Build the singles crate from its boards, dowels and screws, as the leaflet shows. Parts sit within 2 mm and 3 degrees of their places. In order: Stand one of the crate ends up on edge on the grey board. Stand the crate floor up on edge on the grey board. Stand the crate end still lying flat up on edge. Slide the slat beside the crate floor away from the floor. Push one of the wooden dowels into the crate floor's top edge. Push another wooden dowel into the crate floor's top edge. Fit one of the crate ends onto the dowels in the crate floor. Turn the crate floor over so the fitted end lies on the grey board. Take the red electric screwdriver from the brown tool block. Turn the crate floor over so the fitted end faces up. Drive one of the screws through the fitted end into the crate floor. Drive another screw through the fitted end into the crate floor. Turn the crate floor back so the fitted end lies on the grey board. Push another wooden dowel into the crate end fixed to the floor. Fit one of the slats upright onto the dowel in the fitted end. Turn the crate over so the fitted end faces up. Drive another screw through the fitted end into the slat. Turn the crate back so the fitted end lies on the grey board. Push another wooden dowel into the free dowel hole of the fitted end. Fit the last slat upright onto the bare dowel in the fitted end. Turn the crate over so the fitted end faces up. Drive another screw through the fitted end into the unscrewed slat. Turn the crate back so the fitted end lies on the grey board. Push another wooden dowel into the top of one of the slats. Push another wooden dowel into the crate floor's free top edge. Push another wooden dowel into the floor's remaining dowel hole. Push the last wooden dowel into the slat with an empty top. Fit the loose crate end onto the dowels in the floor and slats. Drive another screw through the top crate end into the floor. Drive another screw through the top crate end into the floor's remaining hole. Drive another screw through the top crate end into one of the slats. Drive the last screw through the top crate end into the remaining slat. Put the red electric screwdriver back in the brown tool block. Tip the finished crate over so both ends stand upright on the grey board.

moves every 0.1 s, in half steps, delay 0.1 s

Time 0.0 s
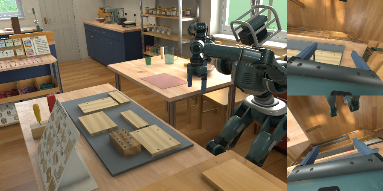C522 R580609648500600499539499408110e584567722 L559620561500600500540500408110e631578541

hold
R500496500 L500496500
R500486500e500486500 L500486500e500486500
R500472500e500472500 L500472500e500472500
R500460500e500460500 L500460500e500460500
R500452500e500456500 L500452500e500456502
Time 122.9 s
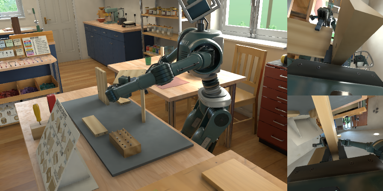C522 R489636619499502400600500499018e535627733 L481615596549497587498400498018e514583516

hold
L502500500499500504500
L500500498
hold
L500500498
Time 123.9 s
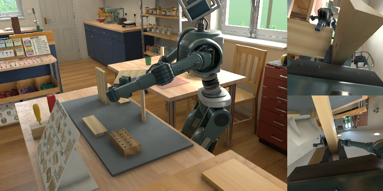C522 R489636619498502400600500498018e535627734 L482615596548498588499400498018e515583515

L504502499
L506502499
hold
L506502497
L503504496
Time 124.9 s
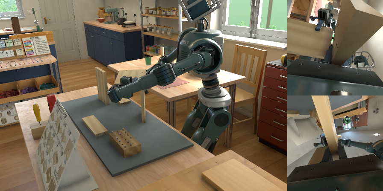C522 R489636618498503400600500498018e534627733 L483615596546497589499400497018e516583514

L501504492
L502504498498496502500
L498502502500486502500
L494502501500480502500
L492502501
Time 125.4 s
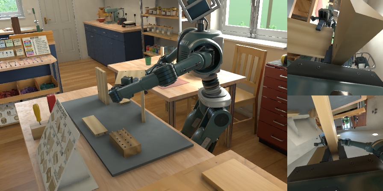C522 R489636619500502400600500500018e534627733 L483616596543498590500400498018e518583512

L494502501500496500500
L498504498500510500500
L504506498500516502500
L506508497498514502500
L504510498496506502500
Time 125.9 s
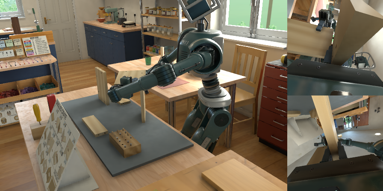C522 R489636619497502400600500497018e535627734 L483616596546499589499400499018e516584514

L502512498494500503500
L502512498494496503500
L500510500494494503500
L498510500494494503500
L496508502
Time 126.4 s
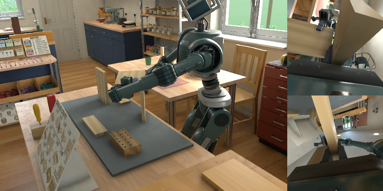C522 R489636619499502400600500499018e535627733 L483616596545499590499400499018e517584513

L496506501
hold
L498504500
hold
hold
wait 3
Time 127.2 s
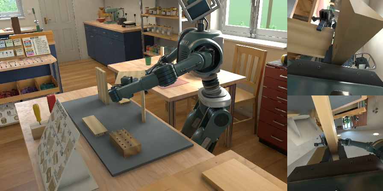C522 R489636619499502400600500499018e534627733 L483616596544500590500400500018e517583513

L496504502
L498504500
L500504500
L498502498
hold
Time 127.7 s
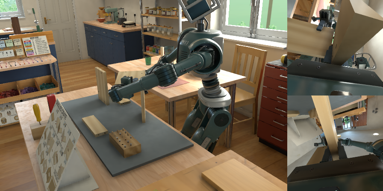C522 R489636619499502400600500499018e534627733 L483616596544500590500400500018e518583512

L496504499
L494504499
hold
hold
L496504501
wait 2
L498502500
L498504500
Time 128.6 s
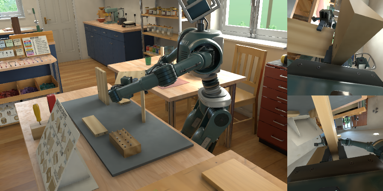C522 R489636619499502400600499499018e534627733 L483616596544500590499400500018e517583513

hold
L496504502
L499504504
hold
L501502504
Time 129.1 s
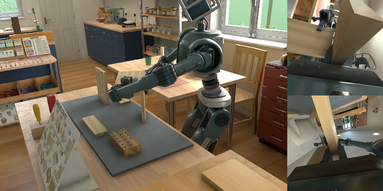C522 R489636619499502400600500499018e534627733 L483616596544500590500400500018e517583513

L502502504
L502504504
L502504504
L502502502
hold
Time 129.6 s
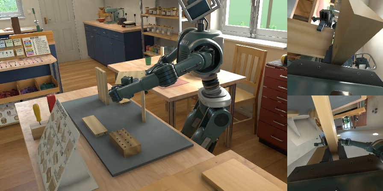C522 R489636619500502400600500500018e534627733 L483616596544500590500400500018e518583512

L502504500
L500504498
hold
L498504496
L497502494
L498504496
L500504498
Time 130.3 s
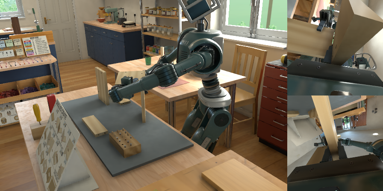C522 R489636619500502400600500500018e534627733 L483616596543500590500400500018e518584512

hold
hold
L498504500
L498504498
L496504497
L494504497
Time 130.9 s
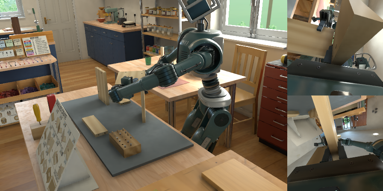C522 R489636619500502400600499500018e534627733 L483616596544500590500400500018e518584512

hold
L494502497
L494504497
hold
L494504499
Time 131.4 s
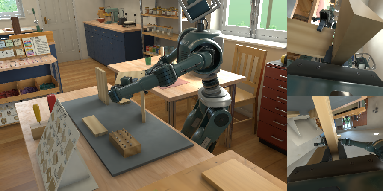C522 R489636619499502400600499499018e534627733 L482616596544500590499400500018e517584513

hold
L496504499
L498502498
L498504498
hold
L498504500
L496504501
hold
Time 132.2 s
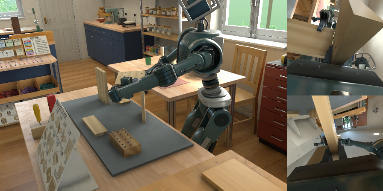C522 R489636619499502400600499499018e534627733 L483616596544500590499400500018e517584513

hold
hold
L498502500
hold
L498504502
L499504504
hold
L499502506
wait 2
L499504504
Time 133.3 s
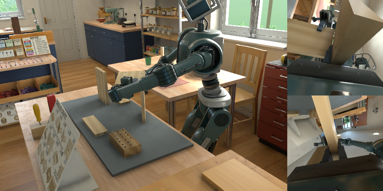C522 R489636619499502400600499499018e535627733 L483616596544500590500400500018e517584513

hold
L499508504494498503500
L499516504493498505500
L499524504489498506500
L499532504487496508500
L499538504483496508500
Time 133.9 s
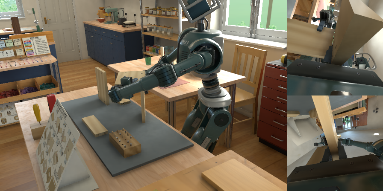C522 R489636619499502400600500499018e535627733 L483616596544500590500400500018e517584513

L499542504479496511500
L497544504477496511500
L497546504475496511500
L497548504472496514500
L499548504470496514500
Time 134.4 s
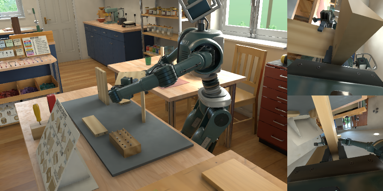C522 R489636619499502400600500499018e535627733 L483617596544501590501400500018e517584513

L499550504468496514500
L497552504466496515500
L497552504466496515500
hold
hold
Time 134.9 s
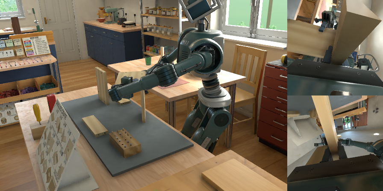C522 R489636619499502400600500499018e535627733 L483617596544504590503400503020e517584513

hold
L499548504
hold
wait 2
L497538504477496509500
L497528504483498506500
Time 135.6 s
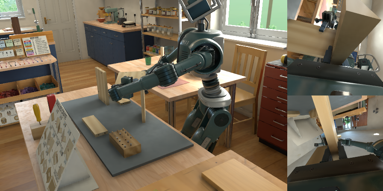C522 R489636619499503400600500498018e534627733 L483617596544505590503400504021e518583513

L497520504488498504500
L499510504492498503500
L499504504492498503500
L499500504492498501518
hold
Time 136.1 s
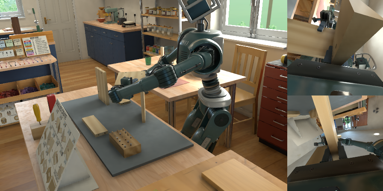C522 R489636619498502400600499498018e535627734 L482617596544500590499400500018e517585513

L500498502496498502500
hold
hold
hold
hold
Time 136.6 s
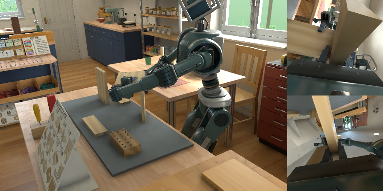C522 R489636619499502400600499499018e534627734 L482617596543502590500400502036e518584512

hold
hold
hold
hold
hold
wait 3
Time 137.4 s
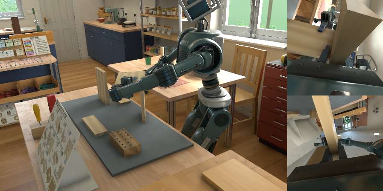C522 R489636619499502400600499499018e534627734 L482617596543502590500400502036e518584512

hold
hold
hold
hold
hold
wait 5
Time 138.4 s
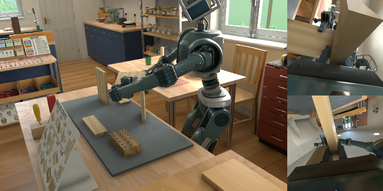C522 R489636619499502400600499499018e535627734 L482617596543502590500400502036e518584512

hold
hold
hold
hold
hold
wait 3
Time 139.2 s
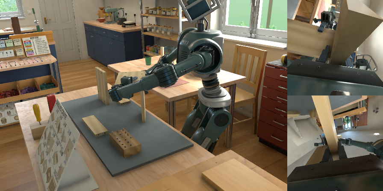C522 R489636619499502400600499499018e535627733 L482617596543502590500400502036e518584512

hold
hold
hold
hold
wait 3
L494500483
